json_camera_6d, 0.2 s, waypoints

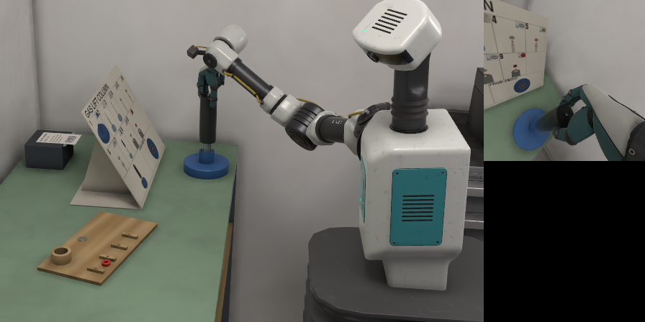R -96 -176 2036, -5 91 40, -42 -39 82, 41, tips 16 16 124, 24 72 125, 6 72 126, -10 43 56, -22 42 51. Base. Camera 1692, 5 -91 -41
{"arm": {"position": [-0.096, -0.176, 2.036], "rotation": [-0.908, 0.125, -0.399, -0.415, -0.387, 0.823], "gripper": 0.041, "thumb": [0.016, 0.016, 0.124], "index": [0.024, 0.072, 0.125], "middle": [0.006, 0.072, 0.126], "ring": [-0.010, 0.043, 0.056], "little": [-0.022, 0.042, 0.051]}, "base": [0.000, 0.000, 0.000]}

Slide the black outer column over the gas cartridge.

{"arm": {"position": [-0.095, -0.176, 2.035], "rotation": [-0.908, 0.122, -0.401, -0.416, -0.387, 0.823], "gripper": 0.028, "thumb": [0.016, 0.033, 0.121], "index": [0.023, 0.064, 0.124], "middle": [0.006, 0.064, 0.123], "ring": [-0.010, 0.043, 0.056], "little": [-0.021, 0.042, 0.051]}, "base": [0.000, 0.000, 0.000]}
